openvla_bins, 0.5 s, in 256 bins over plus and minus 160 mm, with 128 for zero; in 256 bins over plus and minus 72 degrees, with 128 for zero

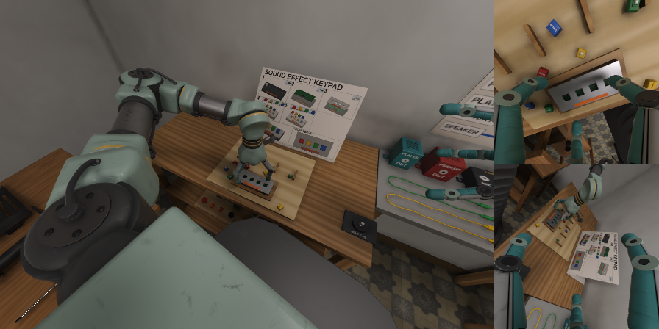R 359 -21 316, -66 -12 75, 42 -88 23, 142, tips 0 -82 147, 71 41 147, -71 41 147. L 17 30 638, 1 64 77, 93 28 -24, 102, tips 0 62 147, 49 -28 147, -50 -29 147. Base. Camera 570, 0 -65 -76

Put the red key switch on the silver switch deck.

128 128 128 128 128 128 255 128 128 128 128 128 128 128 128 128 119 119 136 129 120 119 114 128 118 128 116 135 119 140 135 120 128 128 128
